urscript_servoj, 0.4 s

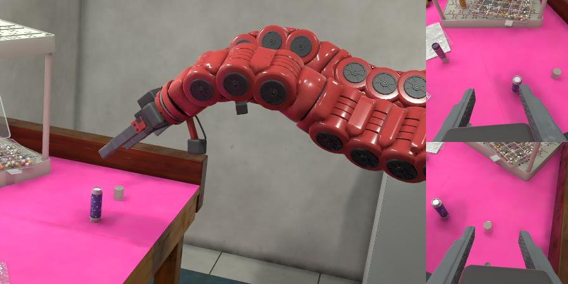R joints 38 13 -29 16 -25 -25 -26, 794 -149 164, 67 18 -72, 24 -97 -2, 55. L joints 29 14 -28 17 -26 -24 -22, 798 76 184, 69 -22 -69, -28 -96 2, 55. Torso joints 638. Camera 382 1187 599, 21 -93 -31, -96 -25 11
servoj([0.6599, 0.2333, -0.5072, 0.2803, -0.4317, -0.4334, -0.4470]) # right
rq_move(80) # right
servoj([0.5006, 0.2360, -0.4973, 0.2943, -0.4585, -0.4256, -0.3853]) # left
rq_move(80) # left
set_torso([0.638])

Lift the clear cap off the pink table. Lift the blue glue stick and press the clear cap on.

servoj([0.6481, 0.2003, -0.4842, 0.2575, -0.3575, -0.3369, -0.5300]) # right
servoj([0.4954, 0.2108, -0.4935, 0.2543, -0.4223, -0.3162, -0.4167]) # left
